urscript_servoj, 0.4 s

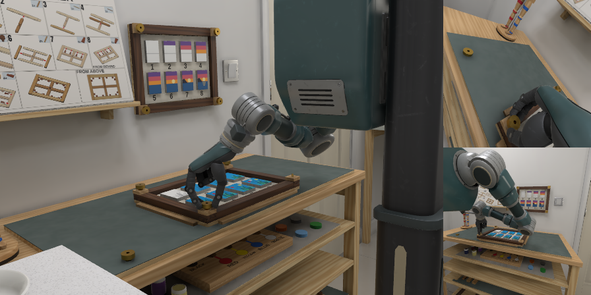R joints 42 23 -82 134 14 -93 61, 316 92 65, 0 1 -100, 84 55 0, 18, tips 15 30 124, 24 63 125, 6 63 125, -10 43 56, -22 42 51. Torso joints 701. Base. Camera -318 698 357, 68 -71 -19, -73 -69 -4
servoj([0.7340, 0.4052, -1.4379, 2.3471, 0.2485, -1.6153, 1.0602])
rq_move(208)
set_thumb([0.015, 0.030, 0.124])
set_index([0.024, 0.063, 0.125])
set_middle([0.006, 0.063, 0.125])
set_ring([-0.010, 0.043, 0.056])
set_little([-0.022, 0.042, 0.051])
set_torso([0.701])
set_base([0.000, 0.000, 0.0000])

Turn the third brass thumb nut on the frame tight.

servoj([0.6989, 0.3311, -1.4502, 2.3351, 0.1407, -1.7878, 1.2067])
rq_move(248)
set_thumb([0.018, 0.046, 0.119])
set_index([0.022, 0.054, 0.123])
set_middle([0.006, 0.055, 0.122])
set_little([-0.021, 0.042, 0.051])
set_base([0.000, 0.000, 0.0003])
